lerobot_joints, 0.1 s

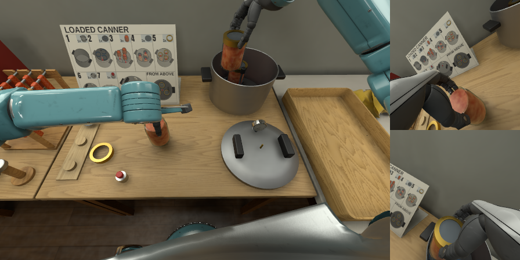R joints 83 47 -49 93 64 -80 50, 616 -247 1089, 5 33 -94, 99 -12 1, 68, tips 15 5 124, 24 89 126, 6 88 125. L joints 89 20 -93 114 44 -99 106, 473 46 918, 0 0 -100, -97 -23 0, 60, tips 15 -9 125, 24 -84 125, 6 -84 125. Torso joints 279. Base. Camera 150 -15 1323, 55 -12 -82, -21 -98 0
{"right_j1.pos": 82.8, "right_j2.pos": 46.8, "right_j3.pos": -48.9, "right_j4.pos": 92.8, "right_j5.pos": 64.3, "right_j6.pos": -80.4, "right_j7.pos": 50.2, "right_grip.pos": 71, "right_thumb_x.pos": 14.8, "right_thumb_y.pos": 4.9, "right_thumb_z.pos": 124.5, "right_index_x.pos": 23.8, "right_index_y.pos": 88.8, "right_index_z.pos": 125.6, "right_middle_x.pos": 6.3, "right_middle_y.pos": 87.8, "right_middle_z.pos": 125.1, "left_j1.pos": 89.4, "left_j2.pos": 19.8, "left_j3.pos": -93.3, "left_j4.pos": 114.4, "left_j5.pos": 43.9, "left_j6.pos": -99.3, "left_j7.pos": 106.3, "left_grip.pos": 62, "left_thumb_x.pos": 15.1, "left_thumb_y.pos": -9.1, "left_thumb_z.pos": 124.6, "left_index_x.pos": 23.7, "left_index_y.pos": -84.2, "left_index_z.pos": 125.3, "left_middle_x.pos": 5.9, "left_middle_y.pos": -83.8, "left_middle_z.pos": 125.2, "t1.pos": 279.3, "forward.pos": 0.0, "left.pos": 0.0, "turn_left.pos": 0.0}

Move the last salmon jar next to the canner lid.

{"right_j1.pos": 83.2, "right_j2.pos": 46.5, "right_j3.pos": -48.7, "right_j4.pos": 88.8, "right_j5.pos": 64.7, "right_j6.pos": -79.1, "right_j7.pos": 46.7, "right_grip.pos": 56, "right_thumb_x.pos": 16.2, "right_thumb_y.pos": 28.6, "right_thumb_z.pos": 122.6, "right_index_x.pos": 22.8, "right_index_y.pos": 77.6, "right_index_z.pos": 125.4, "right_middle_x.pos": 6.3, "right_middle_y.pos": 75.9, "right_middle_z.pos": 123.4, "left_j1.pos": 88.7, "left_j2.pos": 9.6, "left_j3.pos": -93.0, "left_j4.pos": 110.4, "left_j5.pos": 45.8, "left_j6.pos": -105.3, "left_j7.pos": 112.7, "left_grip.pos": 47, "left_thumb_x.pos": 16.2, "left_thumb_y.pos": -33.1, "left_thumb_z.pos": 121.6, "left_index_x.pos": 22.7, "left_index_y.pos": -71.8, "left_index_z.pos": 124.5, "left_middle_x.pos": 5.9, "left_middle_y.pos": -71.5, "left_middle_z.pos": 123.0, "t1.pos": 278.9, "forward.pos": -0.1, "left.pos": 0.1, "turn_left.pos": 0.0}
